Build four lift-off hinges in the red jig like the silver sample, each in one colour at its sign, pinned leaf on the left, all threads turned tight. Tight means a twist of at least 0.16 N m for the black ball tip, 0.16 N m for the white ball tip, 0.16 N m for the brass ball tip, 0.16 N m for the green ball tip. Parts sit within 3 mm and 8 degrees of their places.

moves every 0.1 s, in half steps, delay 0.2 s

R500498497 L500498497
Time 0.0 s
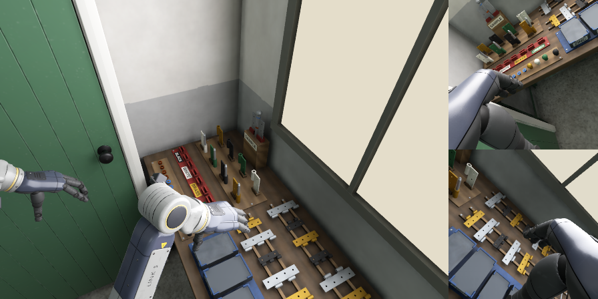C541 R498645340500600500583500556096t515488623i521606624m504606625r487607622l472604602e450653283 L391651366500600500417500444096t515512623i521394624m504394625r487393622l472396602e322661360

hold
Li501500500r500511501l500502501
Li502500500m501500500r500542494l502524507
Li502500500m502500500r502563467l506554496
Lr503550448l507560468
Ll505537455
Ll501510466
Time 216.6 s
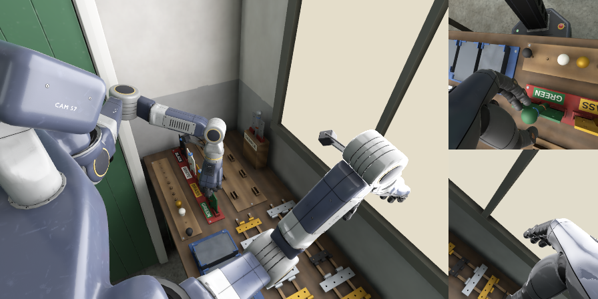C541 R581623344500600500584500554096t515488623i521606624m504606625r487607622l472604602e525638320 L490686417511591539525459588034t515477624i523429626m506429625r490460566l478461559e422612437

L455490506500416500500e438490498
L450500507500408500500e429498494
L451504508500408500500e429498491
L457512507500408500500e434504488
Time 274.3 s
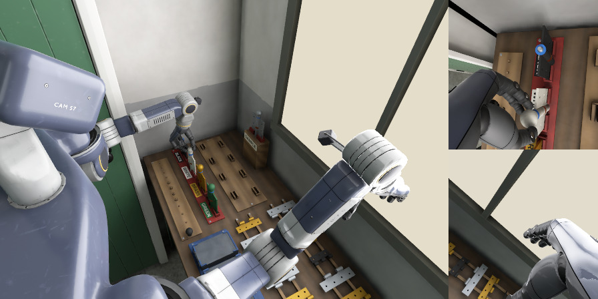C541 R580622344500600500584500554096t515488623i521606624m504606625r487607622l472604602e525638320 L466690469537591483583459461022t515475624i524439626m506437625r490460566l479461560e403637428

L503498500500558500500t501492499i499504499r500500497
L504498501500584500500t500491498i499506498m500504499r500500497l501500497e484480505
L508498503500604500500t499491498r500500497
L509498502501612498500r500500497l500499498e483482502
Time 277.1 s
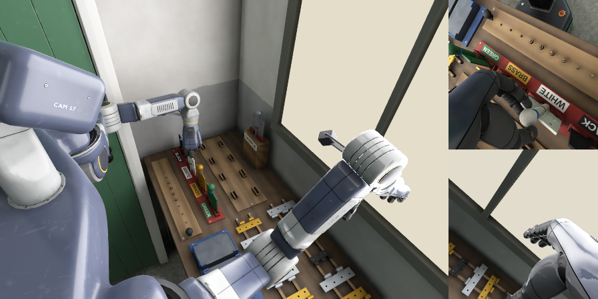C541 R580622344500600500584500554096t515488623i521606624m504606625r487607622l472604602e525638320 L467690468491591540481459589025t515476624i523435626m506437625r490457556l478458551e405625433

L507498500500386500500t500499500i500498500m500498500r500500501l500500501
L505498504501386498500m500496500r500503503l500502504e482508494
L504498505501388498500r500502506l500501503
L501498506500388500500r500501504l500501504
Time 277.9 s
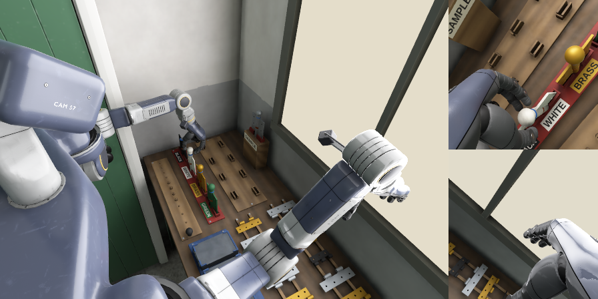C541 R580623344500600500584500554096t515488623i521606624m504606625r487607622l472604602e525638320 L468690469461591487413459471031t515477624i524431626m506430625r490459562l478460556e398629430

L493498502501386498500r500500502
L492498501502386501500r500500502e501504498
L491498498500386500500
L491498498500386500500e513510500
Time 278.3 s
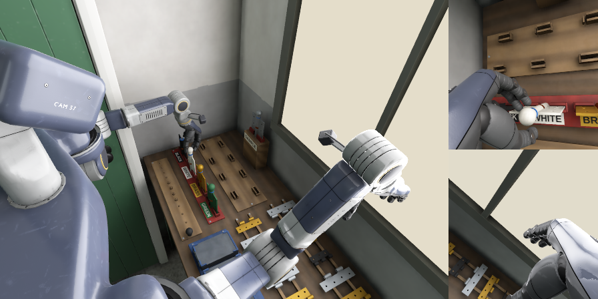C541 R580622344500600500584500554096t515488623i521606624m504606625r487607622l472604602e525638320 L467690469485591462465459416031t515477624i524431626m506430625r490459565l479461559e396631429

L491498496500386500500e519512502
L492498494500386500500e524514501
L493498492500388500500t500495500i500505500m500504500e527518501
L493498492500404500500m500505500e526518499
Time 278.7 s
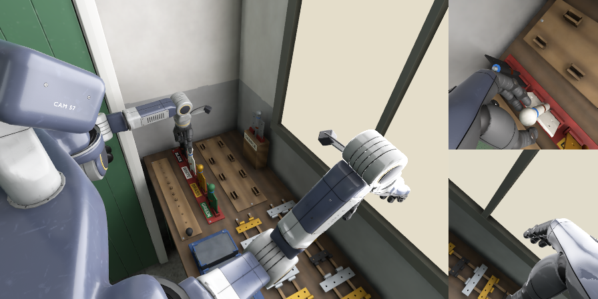C541 R580623344500600500584500554096t515488623i521606624m504606625r487607622l472604602e525638320 L467690469518591463540459418031t515477624i524431626m506430625r490459565l479461559e399634428

L495498494500428500500t500495500i500506500m500505500e523514500
L496498495500458500500t500498500i500506500m500505500
L498500496t501500500i500501500m500505500
Lm500505500
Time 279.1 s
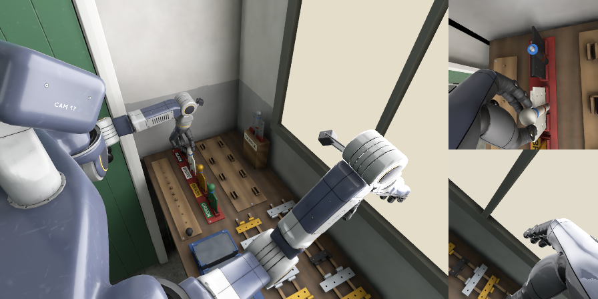C541 R580622344500600500584500554096t515488623i521606624m504606625r487607622l472604602e525638320 L466690469537591482582459460022t514473625i524436626m506436626r490459565l479461559e402637428

L500498497500500500500t501495499i499504499m500501499
Lt501489498i499507499m500502499r500500499l500500499
Lt501487497i499507498m500503498r500500497l501500497
L500498497500504500500
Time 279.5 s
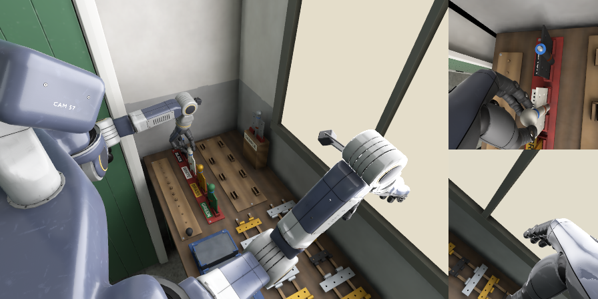C541 R580622344500600500584500554096t515488623i521606624m504606625r487607622l472604602e525638320 L466690469537591483582459461020t514473625i524438626m506438625r490459565l479461559e402637428

L501498498500528500500t501487497i499508498m500505498r500500497l501499497
L503498502500558500500r500500497l501500497
L505498504500586500500l500500498e485480506
L506498502502604501500r500500497l500500498
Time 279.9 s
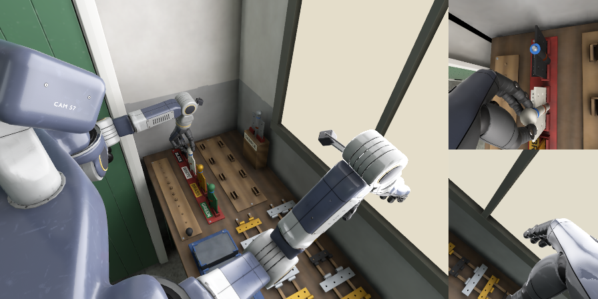C541 R580622344500600500584500554096t515488623i521606624m504606625r487607622l472604602e525638320 L467690469530591472567459439019t514472625i524438626m506439625r490459561l479461555e401636428

L508498499502612501500t501487496l500500498e482478504
L510500497500614500500t501486496i498509497r500499497l500499498
L508500496500614500500t501485496i498510497m500506498e490484503
L508498493500614500500t501484496l500499499e495486504
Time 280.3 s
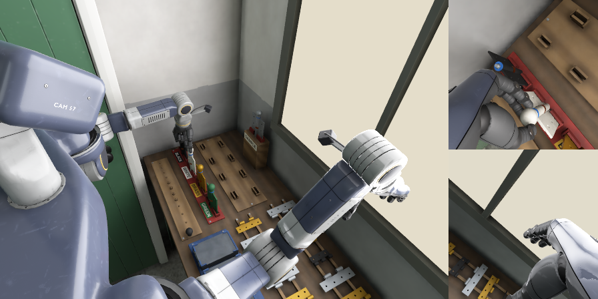C541 R580622344500600500584500554096t515488623i521606624m504606625r487607622l472604602e525638320 L467690469504591459509459409019t514472624i524438626m506439625r490459558l479460553e397631429

L508498493501614498500r499499499l500499499e500492503
L506498492501614498500e505494504
L506500489500614500500e511494506
L504500488500614500500e517494508
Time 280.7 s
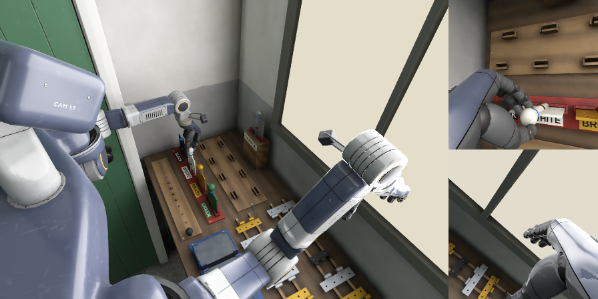C541 R580622344500600500584500554096t515488623i521606624m504606625r487607622l472604602e525638320 L468690469469591473431459440019t514472625i524438626m506439625r490458557l478459551e396629429

L502498487500614500500r500499499l500499499
L500500487500616500500
L497500488500616500500e522496507
L494498488500614500500e526492509
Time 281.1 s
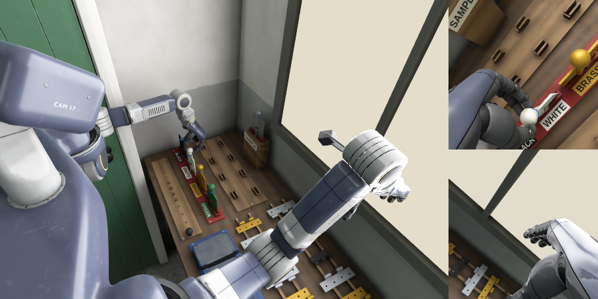C541 R580622344500600500584500554096t515488623i521606624m504606625r487607622l472604602e525638320 L468690468459591502409459503019t514472625i524438626m506439625r490457556l478458551e400628431

L493498490500614500500e524490508
L492500491498614499500e522490507
L490500493500614500500e521488509
L489498494500612500500e520488507
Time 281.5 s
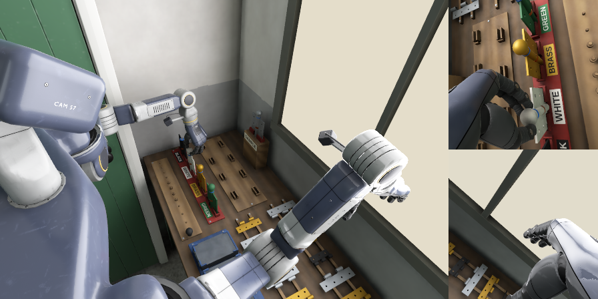C541 R580622344500600500584500554096t515488623i521606624m504606625r487607622l472604602e525638320 L468690468475591532443459571019t514472625i524438626m506439625r490457556l478458551e404626432

L491498496500596500500e515488506
L494500498500574500500t501488497i499508498m500504498e512490504
L496500499500542500500t500496499i500503499m500501499
L497500498499510502500t500501500i500499500m500499500
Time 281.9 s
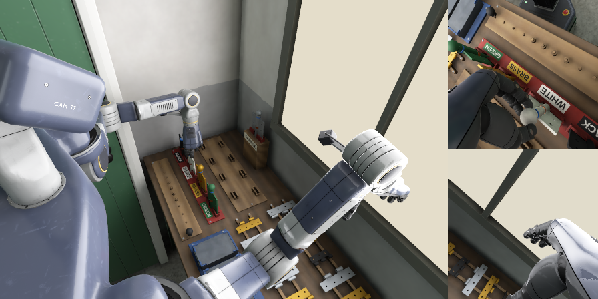C541 R580622344500600500584500554096t515488623i521606624m504606625r487607622l472604602e525638320 L467690468503591541506459591019t514472625i524438626m506439625r490457556l478458551e406624434

L501500498500472500500t500502500i499498500m500498500
L504498498500442500500t500503500i499497500m500497500
L506498499500414500500t500504500i500496500m500496500e497510498
L507498500500394500500t501505500i500493499m500493500r500502504l501502504
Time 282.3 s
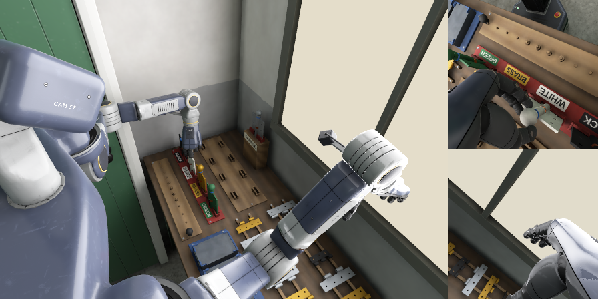C541 R580622344500600500584500554096t515488623i521606624m504606625r487607622l472604602e525638320 L467690468492592539482460590025t514475625i523435626m506436625r490457556l478458551e406625433

L506498502500388500500t501501500i500495499m500495500r500501504l500501503e486508495
L506498502500388500500t501499500i500498500r500502507l501502506
L505496504502386501500r500501505l500501503
L505498504501386498500i500501500r500500504l500500503e480508493
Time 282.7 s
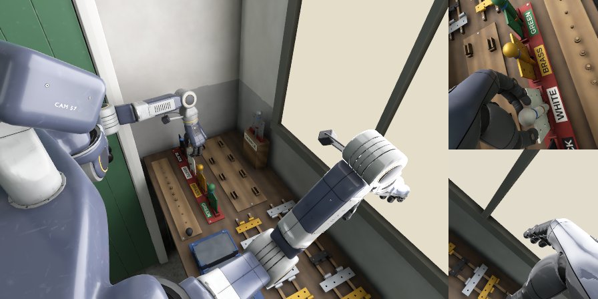C541 R580622344500600500584500554096t515488623i521606624m504606625r487607622l472604602e525638320 L468690468467591524427460555033t515477625i524429626m506431625r490459560l478460555e403627432

L501498506501386498500r500500502l500500502
L498498506500386500500r500500502
L499498504500386500500l501500501e486504495
L496498505500386500500r500500501l501500501
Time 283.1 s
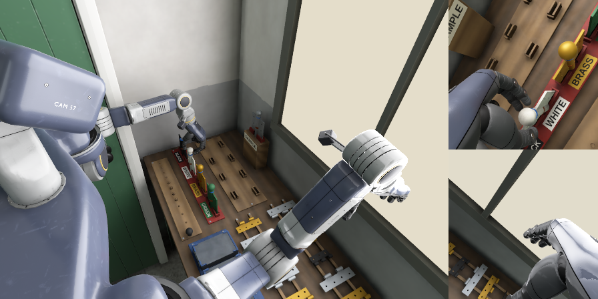C541 R580622344500600500584500554096t515488623i521606624m504606625r487607622l472604602e525638320 L468690469462591487413459471031t515477625i524430626m506430625r490460565l478460558e399629430

L494498505500386500500r500500501
L493498502500386500500e497502498
L493498500502386501500
L490498500502386501500
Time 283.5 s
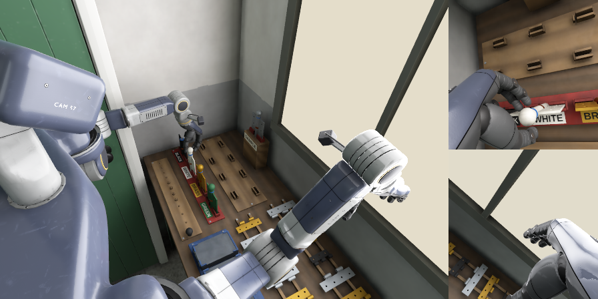C541 R580622344500600500584500554096t515488623i521606624m504606625r487607622l472604602e525638320 L468690469481591464456459420031t515477625i524430626m506430625r490460566l479460559e396630429

L491498498500386500500e514512501
L492498497500386500500e519510502
L492498494500386500500e524516501
L492498491500390500500t500495500i500505500m500504500e526518499
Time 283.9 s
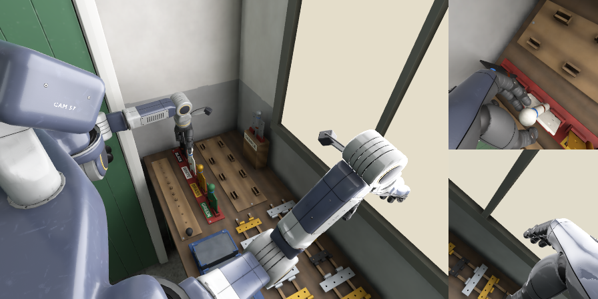C541 R580622344500600500584500554096t515488623i521606624m504606625r487607622l472604602e525638320 L467690469514591462532459414031t515477625i524430626m506430625r490460566l479460559e398632429

L494498491500406500500t500494500i500506500m500505500e524514501
L495498494500426500500t500494500i500506500m500505500
L496498495500458500500t500497500i500506500m500505500
L498498496500484500500t501500500i500501500m500505500
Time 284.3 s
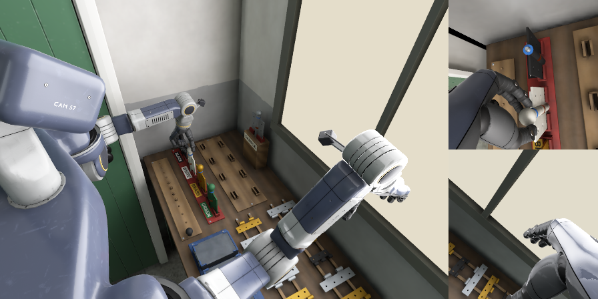C541 R580622344500600500584500554096t515488623i521606624m504606625r487607622l472604602e525638320 L467690469536591481581459459022t514473625i524436626m506436626r490460566l479460559e402636428

Lt501497499i500503499m500501499
Lt502491498i499504499m500502499r500500499
Lt502485496i499507498m500504498r500500497l500500498
Lt502482495i499509497m500506497
L498498499502506501500r500500497l501500497
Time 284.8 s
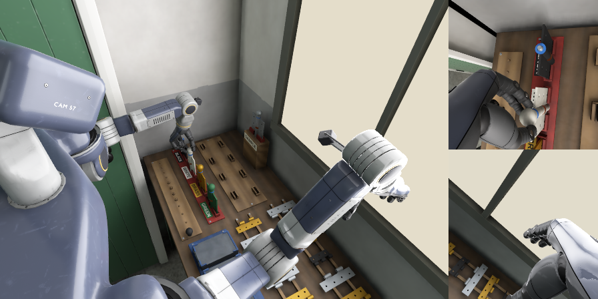C541 R580622344500600500584500554096t515488623i521606624m504606625r487607622l472604602e525638320 L467690469537591483583459461020t514472625i524437626m506437625r490460565l479460559e402636428

L502498501502530501500t502484496r500500497
L502498504500556500500r500500497l501499498
L503498502500584500500r500500497l500500498e484480505
L506498502500604500500
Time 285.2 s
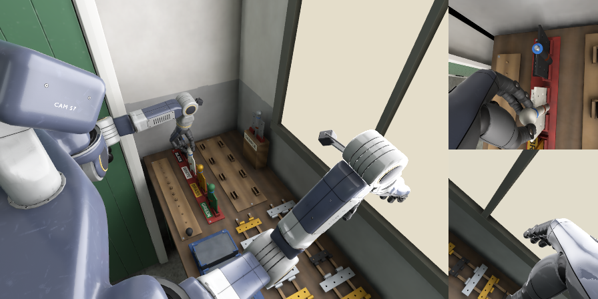C541 R580622344500600500584500554096t515488623i521606624m504606625r487607622l472604602e525638320 L467690469533592477576460449019t514471624i525437626m506438625r490460562l479460556e401635428

L506498502500612500500r500499497l500500498e485480504
L508498499500614500500
L510498497501614498500e490484503
L509498494501614498500m500506498r500499498l500499498e493486502
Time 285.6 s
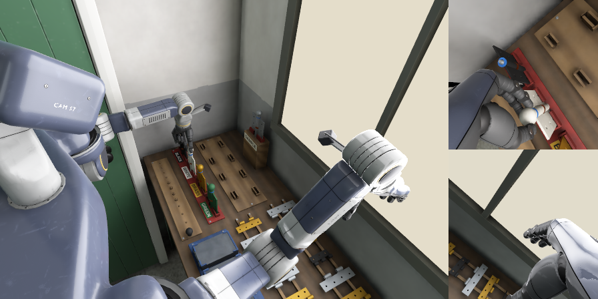C541 R580622344500600500584500554096t515488623i521606624m504606625r487607622l472604602e525638320 L467690470504591459510459409019t514471625i525437626m506437625r490459558l479460553e397631429

L508498493501614498500e499488504
L507498490501614498500
L506498489500614500500r499499499l500499499
L504498488500616500500e518498506
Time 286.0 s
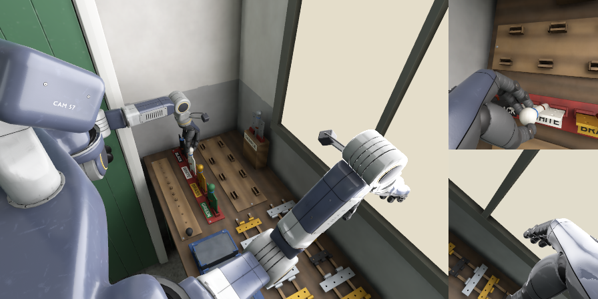C541 R580622344500600500584500554096t515488623i521606624m504606625r487607622l472604602e525638320 L468690469472591470438459433019t514471625i525437626m506437625r490458556l478459551e396628430

L502498487501616498500e520496507
L500498487501614498500e520494507
L497498488500614500500e524494508
L494498488500614500500e526492509
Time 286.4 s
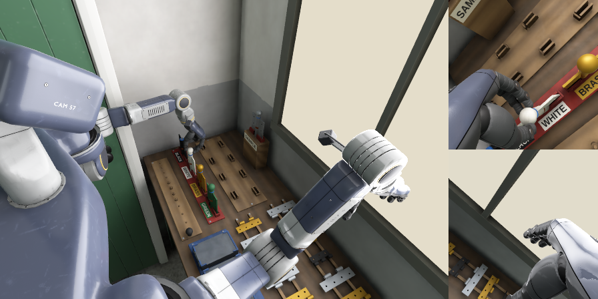C541 R580622344500600500584500554096t515488623i521606624m504606625r487607622l472604602e525638320 L468690469459591501409459503019t514471625i525437626m506437625r490458556l478458550e400628431

L494498488500614500500e524492508
L493498490500614500500e524490508
L490498493498614499500e522490507
L489498494498612499500e520488507
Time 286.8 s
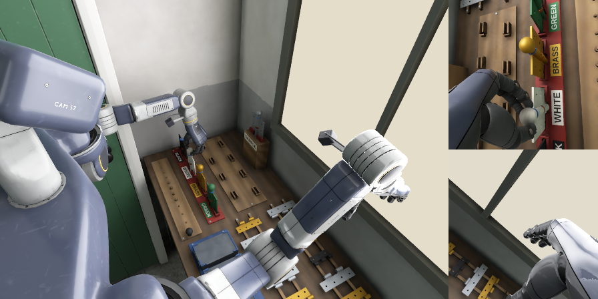C541 R580622344500600500584500554096t515488623i521606624m504606625r487607622l472604602e525638320 L468690468474591532443459571019t515471625i525437626m506438625r490458556l478458550e404626433

L491498496500596500500e515486506
L492498497500574500500t502488497i498507498m500504498
L497498498500542500500t501496499i499502499m500502499
L500498497500510500500t500501500i500499500m500499500
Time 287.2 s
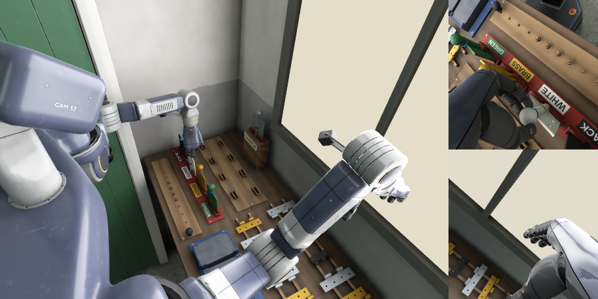C541 R580622344500600500584500554096t515488623i521606624m504606625r487607622l472604602e525638320 L467690468502591540503460591019t515471625i525437626m506437625r490458556l478458550e406623434

L501498498500474500500t499502500i500498500m500498500
L504500498500442500500t499503500i500497500m500497500
L506500499500414500500t500504500i500496500m500496500e500512497
L507498500500394500500t500504500i500495500m500495500r500500503l501502504
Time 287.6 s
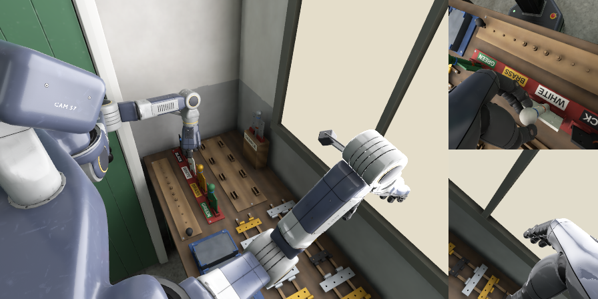C541 R580622344500600500584500554096t515488623i521606624m504606625r487607622l472604602e525638320 L467690468498592540496460591023t514473625i525435626m507435625r490458556l478458550e406625433

L507496500500386500500t501502500i500497500r500501503l500501503e488508496
L506498502500386500500i499499500r500502507l501502505
L505498504500388500500t501499500r500500504l500501503
L502498504500386500500t500499500r500500503e480506493
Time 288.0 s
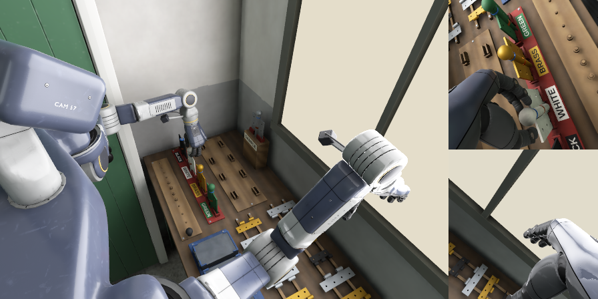C541 R580623344500600500584500554096t515488623i521606624m504606625r487607622l472604602e525638320 L468690468470592527432460562032t515477625i524430626m507430625r490458559l478459553e403627432

L501498506502386501500r500500502l500500502
L499498504502386501500r500500502
L499498504501386498500r500500502l501500502e484502495
L496496505501386498500r500500502
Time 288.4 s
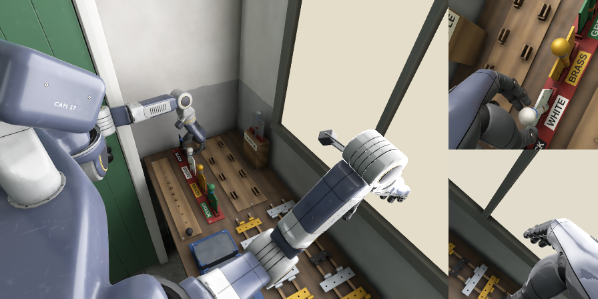C541 R580622344500600500584500554096t515488623i521606624m504606625r487607622l472604602e525638320 L468690469459591495409459490031t515476625i524430626m507430625r490459563l478461557e399628430

L494498505500386500500l501500501
L493498502500386500500r500501501l500500501e497502498
L492498501500386500500
L490498500500386500500
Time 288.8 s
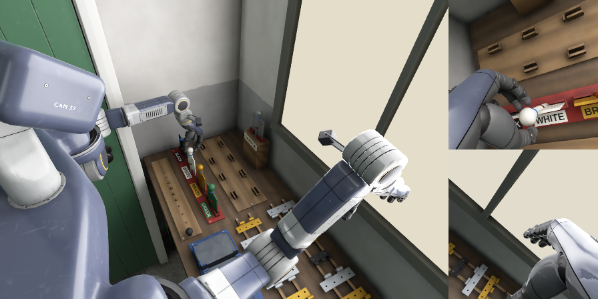C541 R580622344500600500584500554096t515488623i521606624m504606625r487607622l472604602e525638320 L468690469481591464456459420031t515476625i524430626m507430625r490459566l479461559e396629429

L491498498500386500500e514512501
L492498497500386500500e520508503
L492498494500386500500e524516501
L492498491500390500500t500495500i500505500m500504500e527518501
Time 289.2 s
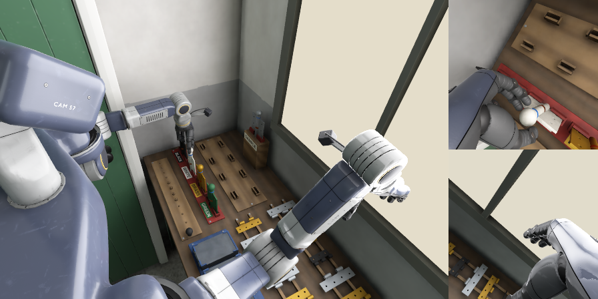C541 R580622344500600500584500554096t515488623i521606624m504606625r487607622l472604602e525638320 L467690470514591462532459414031t515476625i524430626m507430625r490460566l478461559e398631429

L494498491502406501500t500494500i500506500m500505500e527518501
L496498492502426501500t500494500i500506500m500505500e524512501
L496498495500458500500t500499500i500506500m500505500
L497500498500484500500i500501499m500505500
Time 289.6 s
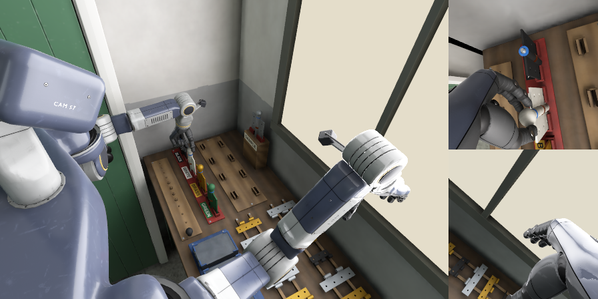C541 R580622344500600500584500554096t515488623i521606624m504606625r487607622l472604602e525638320 L467690469535592481580460455023t515472625i524435626m507435625r490460566l478461559e402635429

Lt501493498i499503499m500502499l501500500
L500498497t502485496i499505498m500502498r500500497l501500498
Lt502483495i499506498m499503498
Lt502487497i500505499m499503499r500500497l501500497
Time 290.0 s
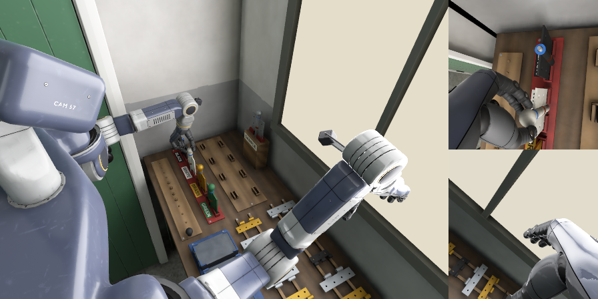C541 R580622344500600500584500554096t515488623i521606624m504606625r487607622l472604602e525638320 L466690469537592483583460461021t514473625i523437625m507437625r490460566l479461559e402635428

L500498500500506500500r500500497
L500498500500530500500i499506498m500504498l501500498
L500498503500556500500m500505498r500500497l500500498
L502498504500584500500t502487497i499506498l500500498e484480505
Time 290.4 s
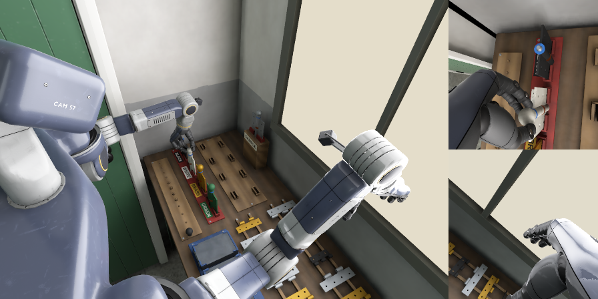C541 R580623344500600500584500554096t515488623i521606624m504606625r487607622l472604602e525638320 L467690469535592480579460453020t515471624i524437626m506436625r490460561l479461556e402635429

L505498504500604500500r500499497l500500498
L506498502500612500500t501485496i499507498l500499498e485480504
L509498502500614500500t501484495m500505498r500499498l500499498
L508498499500614500500r500499498e492484504
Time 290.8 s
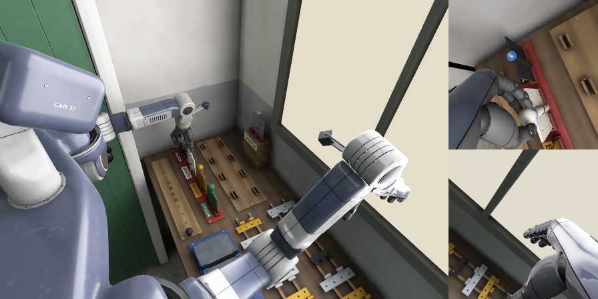C541 R580622344500600500584500554096t515488623i521606624m504606625r487607622l472604602e525638320 L467690469512591461529459413019t515471625i524437625m506437625r490459558l479460553e398631429

L508498496501614498500l500499499
L508498493501614498500t500485496i498508498r500499499l500499499
L506498492500614500500e506490505
L506498489500614500500e512490507
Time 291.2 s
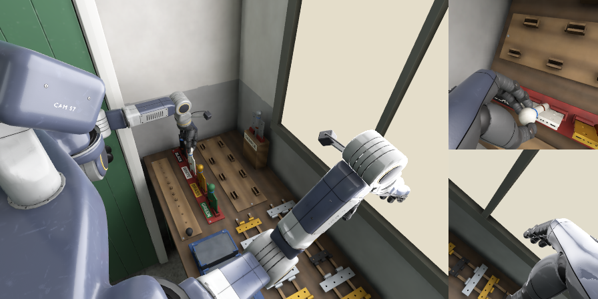C541 R580622344500600500584500554096t515488623i521606624m504606625r487607622l472604602e525638320 L468690469479591465453459422019t516471624i524437625m506437625r490459556l478459551e396629429

L504498488501614498500r499498499e515496506
L503498490500614497500e518498506
L501498488500616500500e524496508
L500498487500616500500e528496509
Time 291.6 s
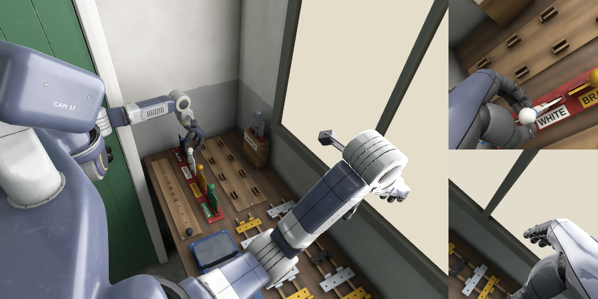C541 R580622344500600500584500554096t515488623i521606624m504606625r487607622l472604602e525638320 L468690469461591489412459474019t515471624i524437626m506436625r490457556l478458551e399627431

L497498488500614500500e522492507
L493498490500614500500e524492508
L492498491500614500500e522492507
L492498491498614499500e522490507
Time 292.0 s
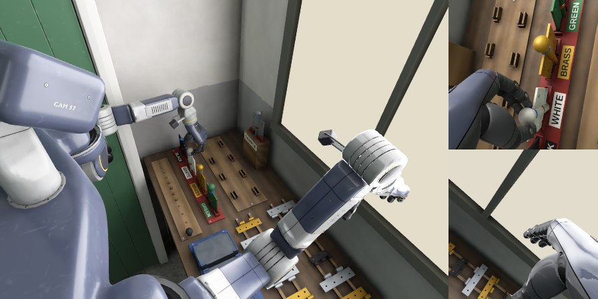C541 R580623344500600500584500554096t515488623i521606624m504606625r487607622l472604602e525638320 L468690468468591526429459557019t515471624i524437626m506436625r490457556l478458551e403626432

L490498493498612499500e520488507
L494498495500596500500e516490505
L495498496500574500500t500489497i499506498m500504499e512490504
L495498496500542500500t500496499i500502499m500501499
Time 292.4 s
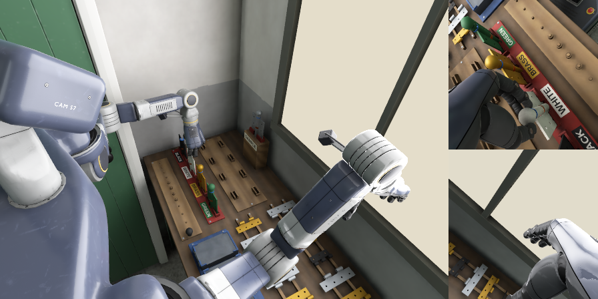C541 R580623344500600500584500554096t515488623i521606624m504606625r487607622l472604602e525638320 L467690468494591540485460590019t515471624i524437626m506436625r490457556l478458551e406624434

L498498496500510500500t500501500i500499500m500499500
L501498498500474500500t500502500i500498500m500498500
L504500498500442500500t500503500i500497500m500497500
L507500498500414500500t500504500i500496500m500496500e498512496
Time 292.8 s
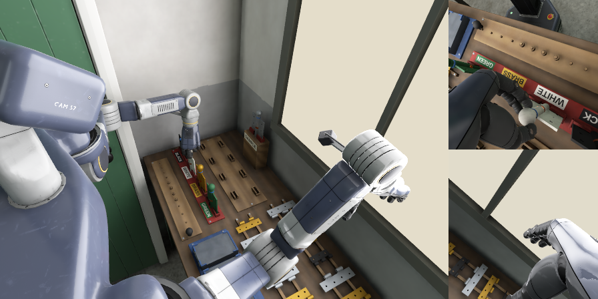C541 R580622344500600500584500554096t515488623i521606624m504606625r487607622l472604602e525638320 L467690468501591540501460591023t515473625i524435626m506435625r490457556l478458551e406623434

L507498500500394500500t500504500i500495500r500502504l501501504
L506496502500388500500t500502500i500497500r500501503l500501503e486508495
L506498502500386500500r500502506l501502506
L505498504502386501500m501499500r500501504l500500503
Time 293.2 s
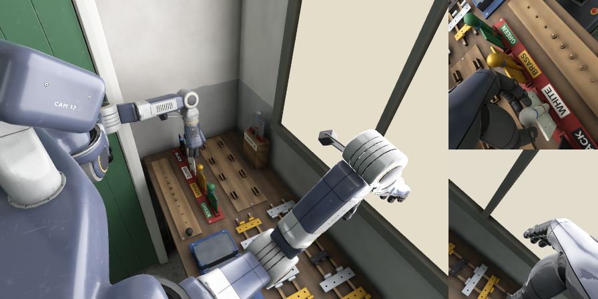C541 R580622344500600500584500554096t515488623i521606624m504606625r487607622l472604602e525638320 L468690468477592533447460575031t515477625i524431625m506431625r490458558l478459553e404626433

L502498504502386501500r500500504l500500503e480506493
L501498506501386498500r500500502l500500502
L500498507501386498500r500500502e481500496
L499498504500386500500r500500502
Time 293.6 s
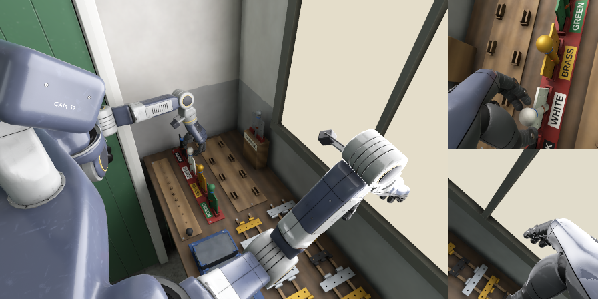C541 R580622344500600500584500554096t515488623i521606624m504606625r487607622l472604602e525638320 L468690469459591500409459499032t514477625i524430625m507430625r490459563l478460558e400628431

L496496505500386500500r500500502l501500501
L495498504500386500500r500501501e492502497
L493498502500386500500r500501501
L492498501502386501500l500501501
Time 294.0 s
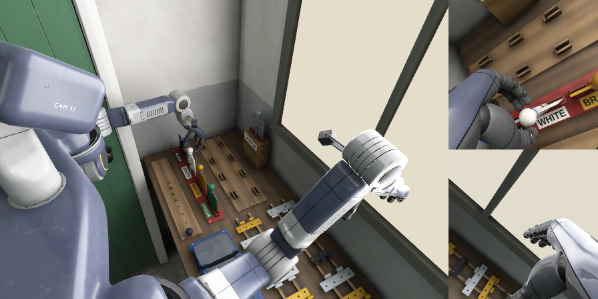C541 R580622344500600500584500554096t515488623i521606624m504606625r487607622l472604602e525638320 L468690469470591472433459438032t515477625i524430625m507430625r490459565l478460559e396628430

L490498500500386500500e510508500
L491498498500386500500e512506501
L491498496500386500500e519510502
L492498494500386500500e523516500
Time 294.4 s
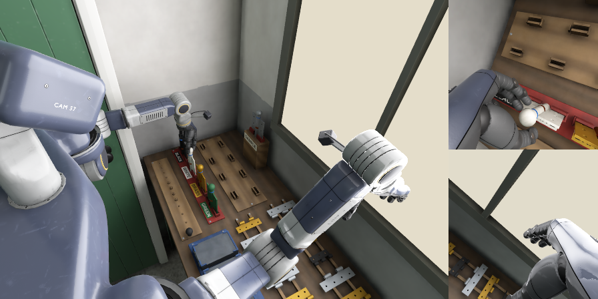C541 R580622344500600500584500554096t515488623i521606624m504606625r487607622l472604602e525638320 L467690470501591459503459409032t515477625i524430625m507430625r490460566l478461560e397630429

L493498492500390500500t500495500i500505500m500504500e526518499
L493498492502406501500t500494500e524516501
L495498494502426501500t500494500i500506500m500505500e522514501
L496498495500458500500t500499500i500506500m500505500e514508501
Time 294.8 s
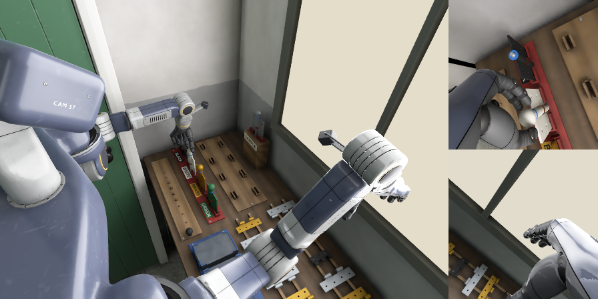C541 R580623344500600500584500554096t515488623i521606624m504606625r487607622l472604602e525638320 L467690469533591476574459446025t515474625i524434626m507433625r490460566l478461560e401634429

L498498496500484500500i500506500m500505500
Lt501497499i499501500m499500500
Lt502490498i499502499m500501499r500500499l501499499
Lt502484496i499504498m500503498r500500497l501500497
